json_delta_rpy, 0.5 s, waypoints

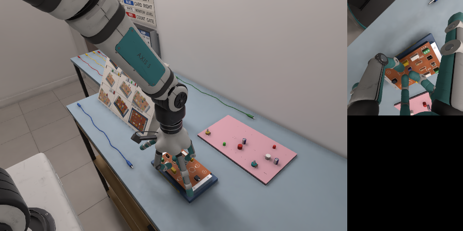R 449 53 869, -3 1 -100, 100 1 -3, 15, tips 0 -16 133, 112 -37 130, 9 13 133, -9 12 133, -113 -36 129. Base. Camera 195 -317 1403, 47 64 -61, 77 -63 -7

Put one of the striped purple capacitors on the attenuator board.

{"arm": {"position": {"x": 160.7, "y": -106.6, "z": 2.0}, "rotation": {"roll": -0.8, "pitch": -1.0, "yaw": -0.9}, "grip": 0.12, "thumb": {"thumb_x": 0.0, "thumb_y": -2.0, "thumb_z": 0.0}, "index": {"index_x": 0.3, "index_y": 0.0, "index_z": -0.3}, "middle": {"middle_x": 1.0, "middle_y": 1.0, "middle_z": 0.0}, "ring": {"ring_x": -1.0, "ring_y": 2.0, "ring_z": 0.0}, "little": {"little_x": 0.2, "little_y": -0.2, "little_z": 0.2}}}
